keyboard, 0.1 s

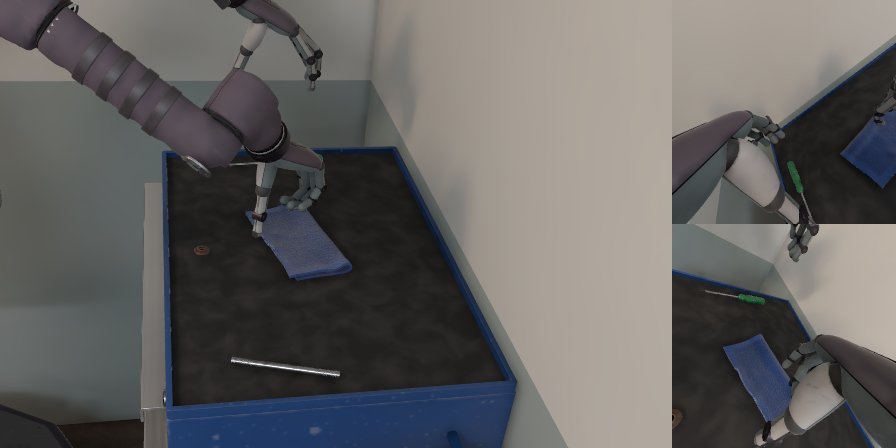R -34 679 1082, 0 100 0, 61 0 79, 64, tips 15 -12 141, 17 99 143, 6 37 103, -10 35 105, -26 42 104. L -69 559 1304, 0 100 0, -98 0 -18, 114, tips 15 24 137, 21 -109 141, 4 -109 141, -13 -110 136, -28 -111 118. Camera 763, 4 54 84, 100 -7 0

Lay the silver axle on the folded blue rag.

R> z17 thumb 0 -1 -1 middle 0 0 1 little 1 0 -5
